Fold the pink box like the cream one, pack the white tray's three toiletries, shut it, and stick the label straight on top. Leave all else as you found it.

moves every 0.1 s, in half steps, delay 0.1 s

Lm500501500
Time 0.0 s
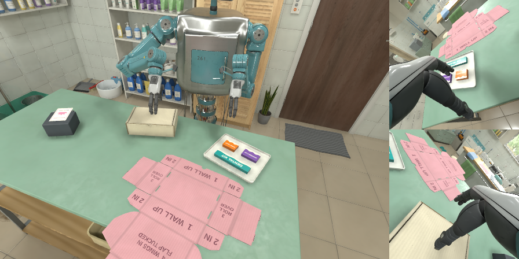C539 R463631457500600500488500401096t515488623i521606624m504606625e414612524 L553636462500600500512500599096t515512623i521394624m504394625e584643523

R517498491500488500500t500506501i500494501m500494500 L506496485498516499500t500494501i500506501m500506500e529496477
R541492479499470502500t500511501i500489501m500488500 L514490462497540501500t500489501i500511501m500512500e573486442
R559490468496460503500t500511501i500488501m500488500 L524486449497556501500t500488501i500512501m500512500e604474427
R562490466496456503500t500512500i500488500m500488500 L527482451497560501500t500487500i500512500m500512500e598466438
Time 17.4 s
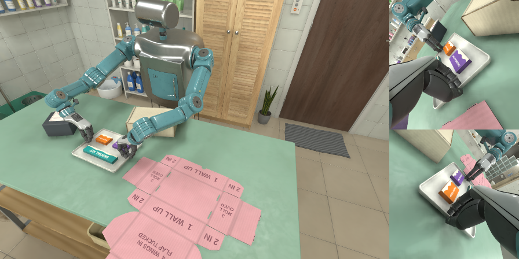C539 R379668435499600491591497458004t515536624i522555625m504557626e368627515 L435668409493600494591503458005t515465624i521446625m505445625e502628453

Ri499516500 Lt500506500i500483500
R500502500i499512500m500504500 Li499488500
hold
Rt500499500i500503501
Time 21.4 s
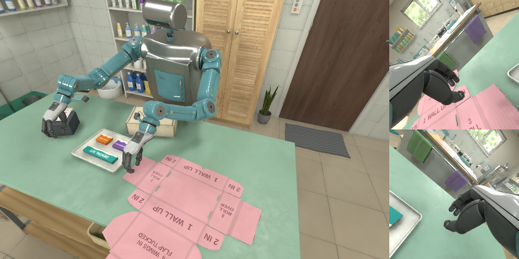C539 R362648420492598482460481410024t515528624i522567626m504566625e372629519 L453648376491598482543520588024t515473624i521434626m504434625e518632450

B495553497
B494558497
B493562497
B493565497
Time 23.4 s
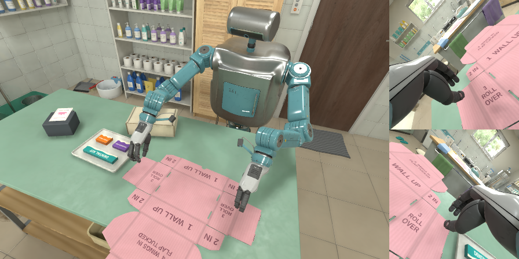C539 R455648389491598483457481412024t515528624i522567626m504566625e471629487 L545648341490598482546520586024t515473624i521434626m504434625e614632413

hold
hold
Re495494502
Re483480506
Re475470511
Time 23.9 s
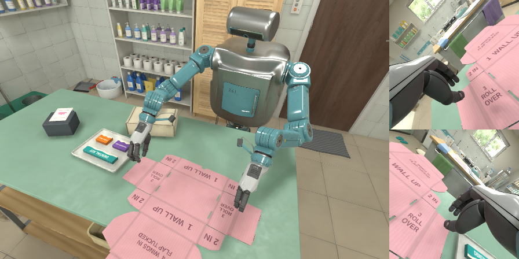C539 R455648389492598483457481412024t515528624i522567626m504566625e470629487 L545648342490598482546520586024t515473624i521434626m504434625e614632413

Re474466511
R500500500e476464510
Re479462509
Re482462508
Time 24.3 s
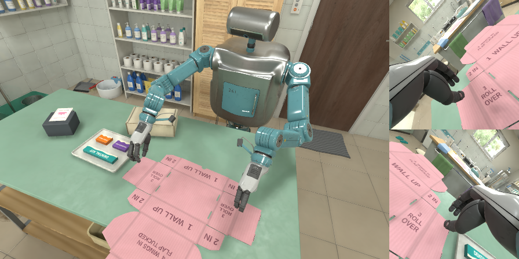C539 R455648389491598483457481412024t515528624i522567626m504566625e465622490 L545648342490598482546520586024t515473624i521434626m504434625e614632413

hold
hold
hold
hold
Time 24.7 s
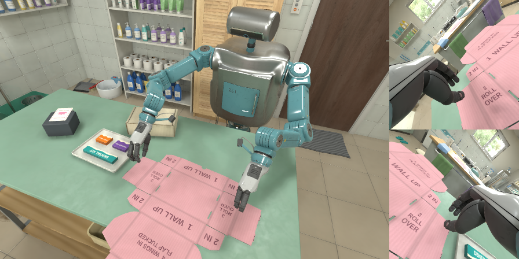C539 R455648389491598483457481412024t515528624i522567626m504566625e462617491 L545648342490598482546520586024t515473624i521434626m504434625e614632413

Lt506509501i500495500m500494500
Lt506518501i500491501m500493500
Lt505517502i499490502m500490503
Lt505519500i499489501m500490502
Lt505519498i500489500m500490501
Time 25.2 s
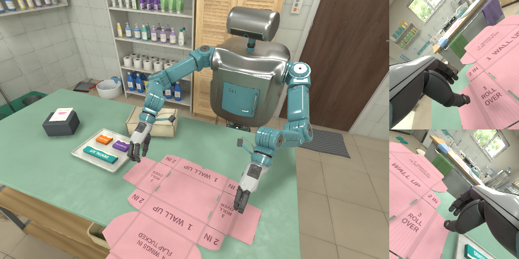C539 R455648389491598483457481412024t515528624i522567626m504566625e462617490 L545648342490598482546520586050t521490626i520424627m504425627e614632413

Lt505519497i500489500m500489501
Lt505515497i500490499m500489501
Lt504512497i500492499m500489500
Lt505511497i500494500m500490500
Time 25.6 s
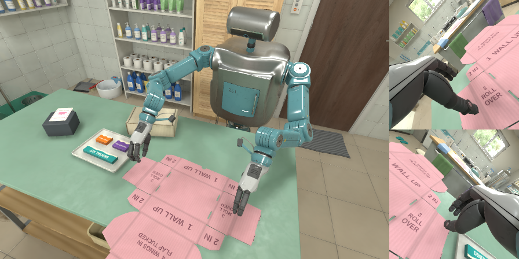C539 R455648389491598483457481412024t515528624i522567626m504566625e462617490 L545648342490598482546520586082t527509623i520412627m504413628e614632413

Lt505510496i500497500m500491499
Lt505511495i500497500m500492499
Lt505510494i500496500m500493498
Rt507489501i499505500m500506500 Lt505508495m500493498
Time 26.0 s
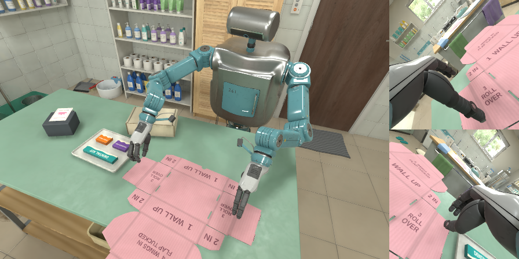C539 R455648389491598483457481412024t515528624i522567626m504566625e462617490 L545648342490598482546520586096t533522619i520406627m504401627e614632413

Rt506481501i499509501m500507501 Lt506507495i500495499
Rt505481501i499511501m500510502 Lt505505495i501492497m500497499
Rt504480500i499511501m500510502 Lt507504496i501493498
Rt505481498i500511500m500511502 Lt506502497i500496499
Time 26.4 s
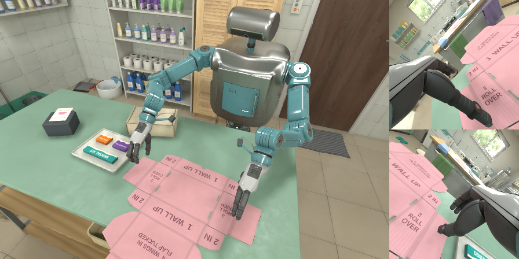C539 R455648389491598483457481412052t521509626i520577627m504575627e462617490 L545648342490598482546520586096t541531612i521397625m504394625e614632413

Rt505482497i500511500m500511501 Li500501500
Rt505484497i500510500m500511501 Lt506501497i499500500
Rt505488497i500507500m500510500 Lt505501498i500499500
Rt506489496i500506499m500509499 Li501500500
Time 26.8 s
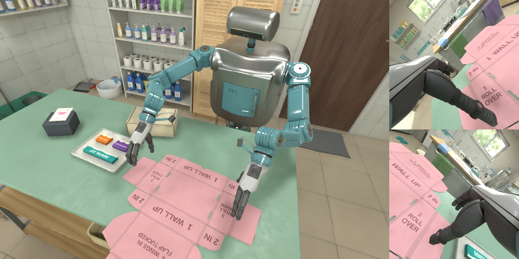C539 R455648389491598483457481412088t528487623i520590627m504589629e462617490 L545648342490598482546520586096t549532609i521395624m504394625e614632413

Rt508489494i500506499m500508498 Lt504501498i501500500
Rt508489493m500508498 Lt507501496i500499500
Rt506490494m500508498 Lt508501496i499500500
Rt502492495i500502500m500508498 Lt507500497i499500500
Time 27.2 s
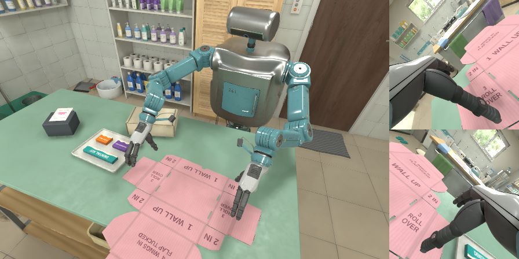C539 R455648389491598483457481412096t537474616i520597626m504600627e462617490 L545648342490598482546520586096t556532607i521394624m504394625e614632413

R499506497t502495496i501502500 L499506497t505500498
R497532489t506495496i501503500 L498534487t507500496i500498499
R496564479t506498497i500504499m500501500 L495564476499498502500t508500495
R497578473t505499498i500505499e521522482 L491578470497498501500t507500495
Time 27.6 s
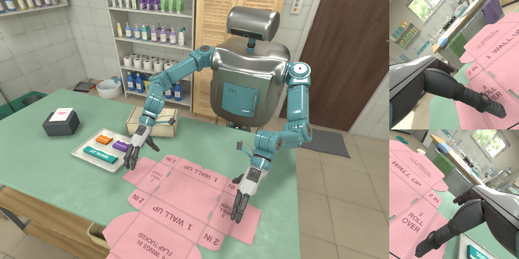C539 R454652387492598483457481412096t543471613i521600626m504606625e463618490 L544652340490598482546520586096t565530604i521396625m504394625e614632413

R497574473499500502500t506496495i500505498 L492574473
R497544485t505499498 L495544484t502500499
L498514495t502500499
Rt504500499 Lt502500499
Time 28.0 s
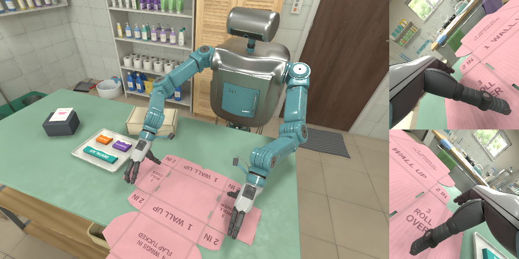C539 R454665383491598483457481412096t550469610i521602625m504607625e468623486 L543665335490598481546521586096t570530600i521398625m504394625e611635415

R500500500t507499497 Lt503500499
R498504499t508499496 L501504498t503500499
R498520499t508498495 L501520498t504501496
R498534499t508498495 L499534497t506505492
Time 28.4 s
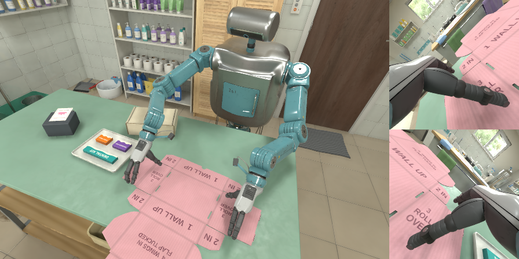C539 R454665383491598482457480412096t558470608i521602625m504607625e468623486 L543665335490598481546521586096t575522603i521398625m504394625e611635415

R498538499t508500495 L498538499500498500500t505505492
R500530500t508500495 L500530500t504502495
R502522501t504498496 L501522503t505501495
R504522500t502498498 L500516500
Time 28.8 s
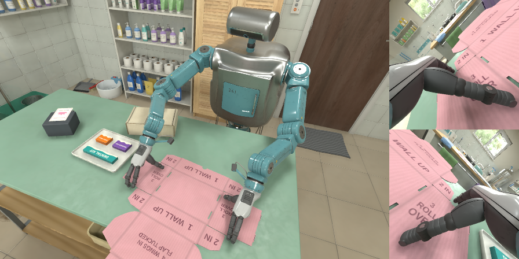C539 R453671383491598482457480412096t567470602i521602625m504607625e470625486 L543672335490598481545521587096t580527595i521398625m504394625e610637416

R504518500499500502500t502499498 Lt503500497
Rt502500499 L500508500500500500500t504501495i501495498
Rt502500499 Lt503502495i502495499
Rt502502500
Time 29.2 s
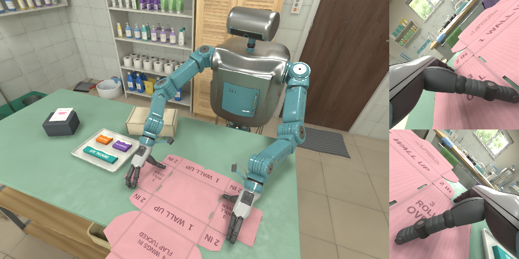C539 R454672383493598483457481412096t573469598i521602625m504607625e470626486 L543673335489597480545522587096t587526590i521397625m504393625e610637416

Rt502503500 Lt505499495i502496498m500502501
R507508499503500502500t502503501i501505499m501499501 L500504500506500497500t506497495i500499499
R510506503507500499500t503503501m501498501 L500500500509500496500t507497495i499503501
R512502502510500499500t503504501i501504498m501496501 L503500499510500494500t505497496i499504502m500503502
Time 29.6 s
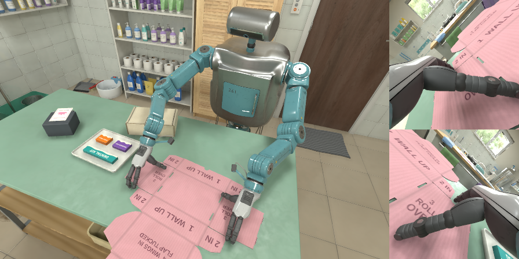C539 R454672383493598484457482412096t576472598i521605625m504608625e470626486 L543673335490598482545521587096t593525584i522393623m504393625e610637416

R513500505510500499500t502501499i500502499m502493501 L503500499510500494500i499504502m500504502
R510502503506500497500t502496495i499498501m502491501 Lt503502494i499502501m500505501
Rt504497494i499496502m502490501 Li499498499m500505500
R502506501503500499500i500497501m501490501 Lt503499496i499497498m500503499
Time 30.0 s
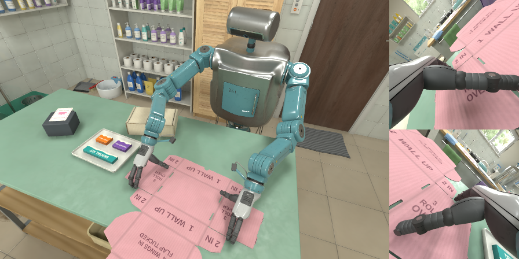C539 R456671384494599488457486411096t580474596i521606624m505607625e470625485 L543672335492599485545516588096t598522580i521396625m504393626e608634415

R501506503i500501500m500491502 Lt505498494i500495498
Rt502500498m498494502 L503504502i500494498
Rt502500498i500505498m497497502 Lt503499496i501495498m499503500 B493502501
Ri500503499m496499501 Lt504498494i501499500m499503501 B482506503
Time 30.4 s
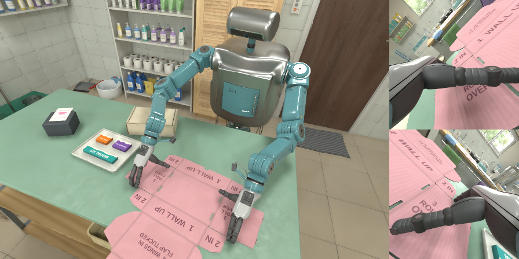C539 R456671384494599487457486411096t583473593i521604625m505604626e470625485 L544672335493599486546516588096t603519574i521392623m504393625e608634415

Rt502500499m497500501 Lt505498493i500502501 B470511506
Rt502500498i501502499m500497500 Lt504498493i500503501m499505502 B459515508
Rt503500497m504496500 Lt503499494i500503501m500505502 B451519510
Rt505499494i501500500m506495500 Lt502501494i500504502m500506503 B446520511
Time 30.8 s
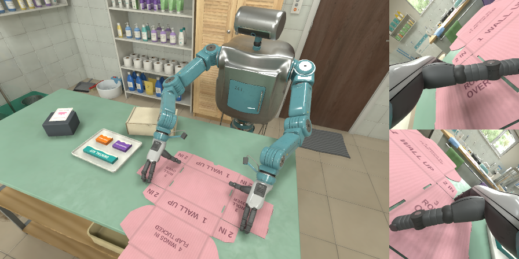C539 R470672392494599487458486410096t586475591i521606624m501609625e480625492 L559672345493599486544516588096t608515568i521393624m504393625e620634425

Ri501503499m506495500 Li500504502 B443521511
R502506501t505501495i501505498m505494500 Lt502499497i500502501m500505501 B443521511
Rt506501494m502494501 Lt502498497i499500500m500504500 B447520510
Rt506501493i500501499m499495501 Lt503498495i500498499m500500498 B454517509
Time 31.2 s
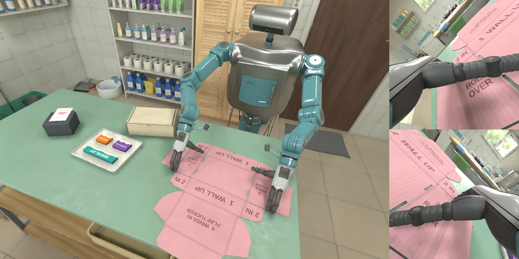C539 R492672405494599487461486409096t591476587i522607624m507606625e501625506 L582672361493599485541516590096t610515563i521396625m504394627e643634444

Rt505501494i499500500m495497502 Lt503498494m500498498 B462514508
Rt505500493i499500500m495498502 L499506497t502499494m500498497 B472510506
Rt505502494i499502500m494498502 Lt503499493i500496499 B485506503
Rt505502493i500501500m496499501 Lt502498493m500499500
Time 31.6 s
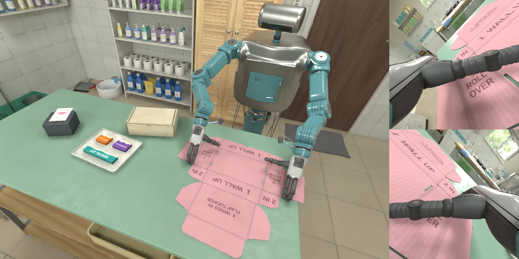C539 R511671416495599487464486408096t599480579i521606624m502606626e516625517 L602672374494599486539516591096t614510556i521396625m504393624e659634458

Rt505502493m499499500 Lt501500495m500501502
Rt504501495i500498501m504501499 Lt501502493i500496498
Rt502501497i500499501m506502498 Lt501501497m500504503
Rt503500494m506503498 Lt501500498i500499500m501504503
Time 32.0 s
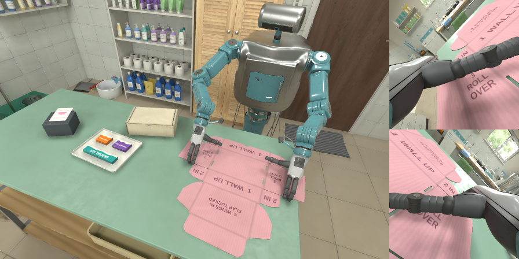C539 R511671416495599487464486408096t606486573i521606624m502605625e517625517 L601672374494599486538516591096t617508550i521394624m504393625e660634459

Rt503498492m506503498 Lt501499496i500499500m501505503
Ri501501500m503502500 Lt501500492m501504501
Rt504502493m499500502 Lt501499492m502503499
Rt504502492i502501500m496498502 Lt501500496m502500498
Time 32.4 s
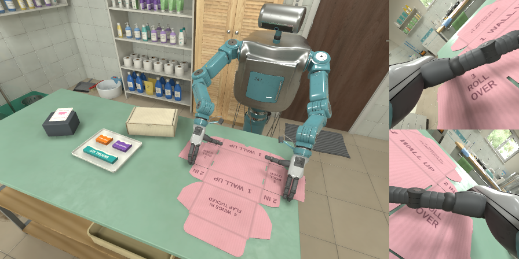C539 R510672416495599488463487408096t609486566i521606624m508609624e517625517 L601672374494599485538516591096t619505545i521394624m504394627e660634459

Rt504502491i502500500m494495502 Lt501499498m502498498
R498502499500500500500t504502491i501499500m495492502 L498500499500500500500t501500498m501499498
Rt503502492m495491502 L498500499t501498493m499500499
R499502502t504503490i499500500m497491501 Lt502497489m498501501
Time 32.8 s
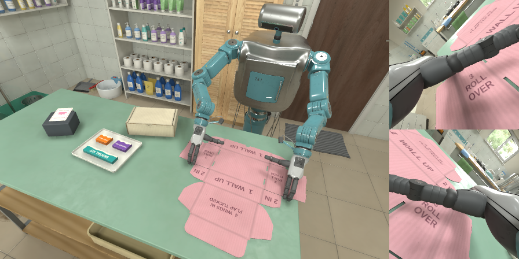C539 R511671416495599487464486408096t615491556i522604625m503606626e517625517 L601672374494599485538516591092t621501543i521395624m506393624e660634459

R505504512504500497500t505505483i498504498m499493500 L506500510503502499500t501499490
R511506526506500497500t504505485i498505498m502496500 L514500528505502498500
R517504539508498498500t503504483m506501499 L523498545509504496500
R521502548511496497500i500506498m509503499 L532498554512506495500m500502501
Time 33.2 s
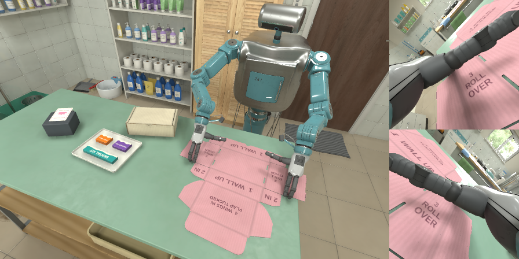C539 R512671419496599488464487408091t621498540i520604625m502604625e515625519 L603672378494599487539514591090t622499532i521394624m504392625e662636459

R527500554515494494500t501502494i501507497m509504499 L539496561513508493500i501500500m501503501
R532498561516492493500i503507497m505504500 L545494568516508493500m501505502
R536496568517490494500i501501500m499501501 L548494575518512492500m501506501
R535494572519486495500i500498501m493496502 L553494577519518490500
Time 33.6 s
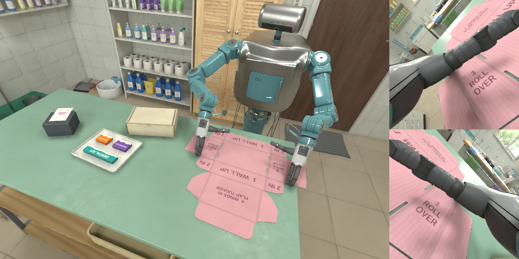C539 R518670431499600496468496405094t622501532i522610623m510611624e509627526 L612670392498600496545504589090t622499532i522395625m505393626e673643462

R533494573519482495500i499496501m488490503e471488536 L556496577517524489500m500505500
R532496575518478496500i499495502m489485503 L557498575515526490500i499499500m499503500
R530500574515476497500i499498501m493483502 L558500573512526491500m498500500
R529504571511476497500m500485500 L554502571507526495500i499499499m498497499
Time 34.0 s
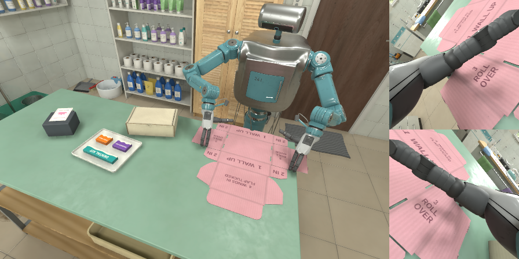C539 R525668447500600507482507402089t622502532i521606624m497604626e503625534 L624668409505600506560493580088t622499532i521395624m504396625e687646465

R527506567506480497500m508491499 L548504566505524498500i500499500m499496500
R524506564505482498500i500501500m511500499 L541504557504522497500m500496500
R520506555505482498500i500502499m511510498 L534504546504518497500i500507503m502498501
R516506545505484498500i500502499m512518497 L528504536503514499500i500510503m503503501
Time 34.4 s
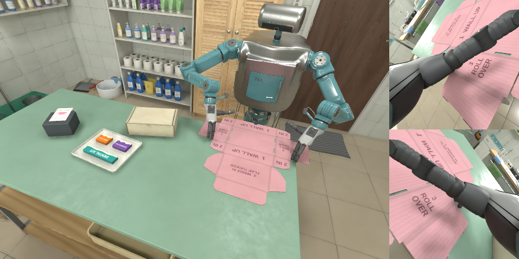C539 R530668459500600509495509401084t622502532i521606624m502596625e498625544 L633668421507600506571491569093t622499532i521393623m503390625e701647472

R513506530504490497500m511517496 L519504524503510499500i501510503m504508501
R508506514i500497501m506511498 Li501509503m503511501
Ri499497501m497503502 Li502508502m500503500
Ri498494502m493493503 Li501504501m497499500
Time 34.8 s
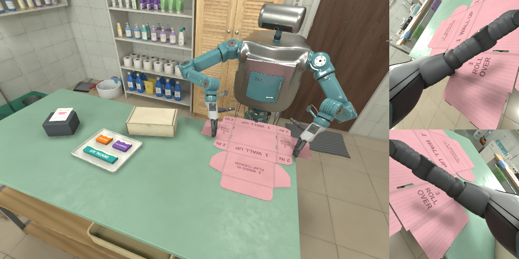C539 R532668465500600509502509400096t622502532i522608623m513617621e497625549 L637668426507600505576491564085t622499532i521401626m507397626e707647475

R501504503i498491503m492489503 L500506500i501494498m494495499
R501504507i499491503m491481503 Li500484495m497496500
R502506513503502502500i500491503m492478502 L501506503503502499500i499485495m500499500
R504506518i501491502m494478501 L500506504i498487495m502501500
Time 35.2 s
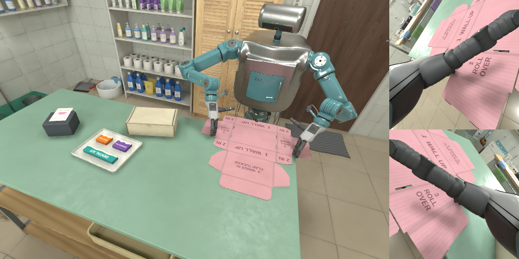C539 R532668466500600509502509400087t622502532i520602625m502605625e496625549 L637668427508600506576490564089t622499532i522396625m502393625e707647475

R504508521504504500500i502495501m499486501 L500506504501502498500i497488495m504502500
R504510518i503503499m504497502 L501506503501502498500i499500500m505504501
Ri502506499m510509501 Li501506503m505506501
Ri501507498m511517498 Li502508504m504507502
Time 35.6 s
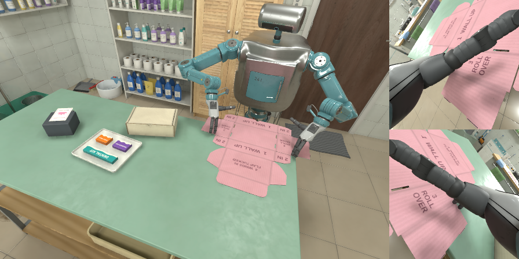C539 R533668468500600508500508400081t622502532i522598626m499596626e496625551 L637668428508600505577491563094t622499532i520387621m505392625e708647475

Ri499507498m512522495 Lm502508501
Ri497508497m512521493 Lm499506502
R502500501i497505498m503509497 L498498499i500502501m495504501e503486495
R500482500i497502499m494493502e515510502 L500484500m492501501e507466495
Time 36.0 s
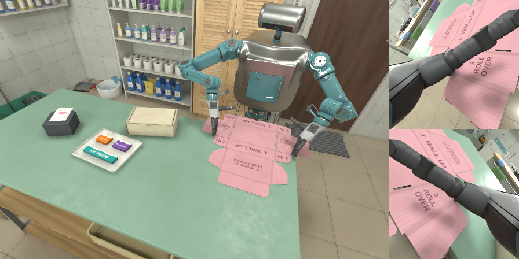C539 R533668469500600509500509400096t622502532i520606624m514620621e496625551 L637668428507600505577491563088t622499532i521395624m507396626e708647475

R500466500500500500500i499501499m491487504e528514504 L501468498m492498500e505452498
R500464500500500500500i501502499m493489503e529508505 L498462499i500499500m499496499e502450501
R500476500i502502499e529510502 L498476499m503497499e501462503
R500496500i502502499e523520499 Lm505498499e502482501
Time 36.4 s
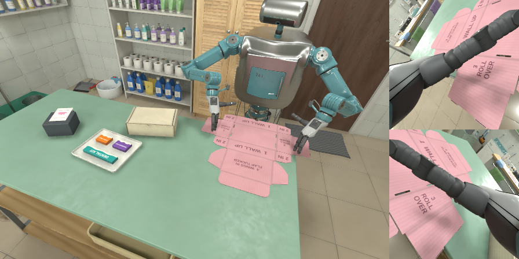C539 R533661469500600510500510400090t622502532i519604625m505608625e500626552 L637661428508599506577490563089t622499532i521395625m500395626e709638475

R498504499502500501500m499499500e513516498
Ri501503499
hold
hold
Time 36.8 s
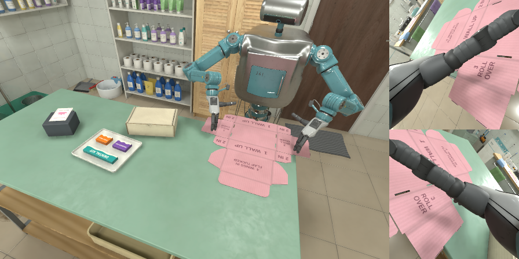C539 R533662469500599511500511401088t622502532i521602625m504607625e503629552 L637661428508599506577490563089t622499532i521396625m504394625e709636475

Lt498504513i501489496m500488498
Lt496500524i502490496m500479493
Lt495492527i503491496m500478492
Lt493495524i502491495m500479489
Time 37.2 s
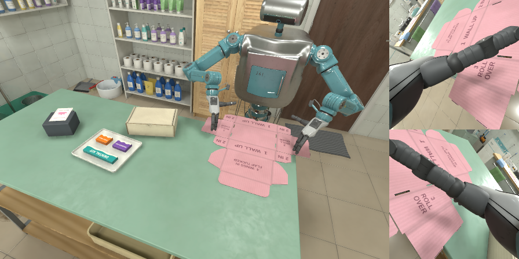C539 R533661469500599511500511401089t622502532i521603625m504607625e503629552 L637661428508599506577490563096t620500550i522388622m504378621e709636475

Lt491500522i502491495m500484490
Lt489505520m500488492
Lt489506517i501491495m500492495
Lt489506515i501492495m500495498
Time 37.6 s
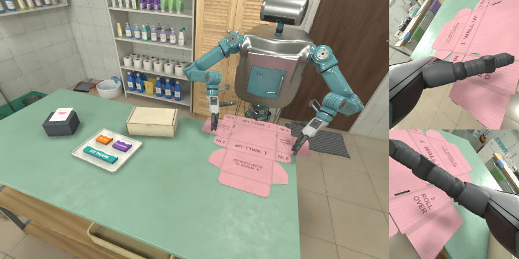C539 R533661469500599511500511401089t622502532i521604625m504607625e503629552 L637661428508599506577490563096t608499577i524382619m504358610e709636475

Lt489506513i500492495m500495498
Lt487505513i500492494m500495497
Lt486505512i501492494m500494495
Lt486504511i501492494m500495495
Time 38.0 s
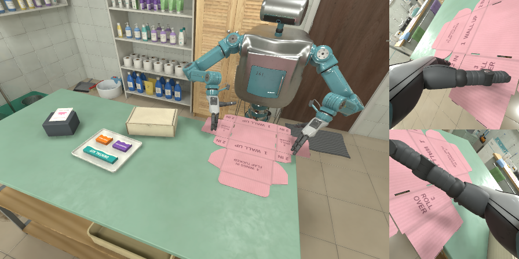C539 R533661469500599511500511401089t622502532i521604625m504607625e503629552 L637661428508599506577490563096t593506595i525373613m504351606e709636475

Rt496493516 Lt486504510i501493493
Rt480484547 Lt482503511i501493493
Rt455482568 Lt481503511i501491491
Rt427489567 Lt480503509i501492491
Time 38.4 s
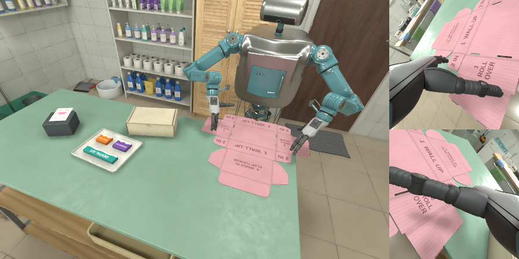C539 R533661469500599511500511401096t612489564i521604625m504607625e503629552 L637661428508599506577490563096t573511609i526364604m504347602e709636475

Rt413502545 Lt478502508
Lt479501507i500498497
Lt476500506
Lt476499504
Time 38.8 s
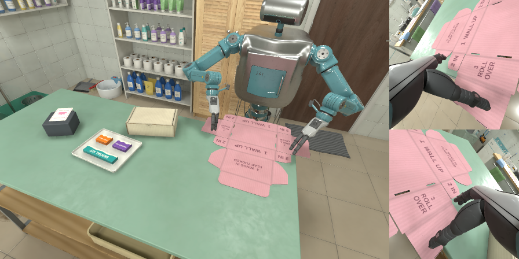C539 R533661469500599511500511401096t525485622i521604625m504607625e503629552 L637661428508599506577490563096t549514619i527357597m504347602e709636475

Rt497501500 Lt478499503
R503500499500498500500 L502500501500502500500t481499501
R539500487496470500500 L510500524500510500500
R584500473493436501500 L519502552500522500500
